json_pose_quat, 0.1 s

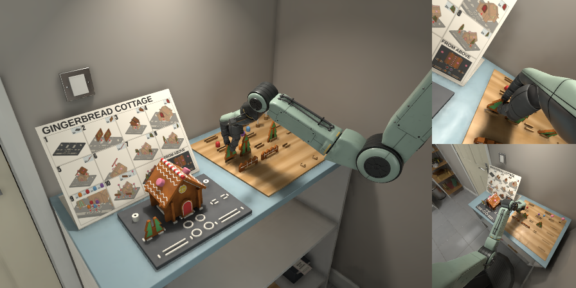R 609 289 72, 7 2 -100, 99 15 7, 0, tips 19 47 148, 22 66 150, 8 52 78, -13 50 69. Camera -253 689 631, 80 -32 -50, -39 -92 -4
{"arm": {"position": [0.609, 0.289, 0.072], "rotation": [0.019, 0.650, 0.759, 0.028], "gripper": 0.000, "thumb": [0.019, 0.047, 0.148], "index": [0.022, 0.066, 0.150], "middle": [0.008, 0.052, 0.078], "ring": [-0.013, 0.050, 0.069]}}

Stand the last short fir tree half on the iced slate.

{"arm": {"position": [0.590, 0.299, 0.098], "rotation": [0.027, 0.651, 0.757, 0.045], "thumb": [0.021, 0.057, 0.145], "index": [0.023, 0.059, 0.147], "middle": [0.008, 0.053, 0.076], "ring": [-0.013, 0.050, 0.068]}}
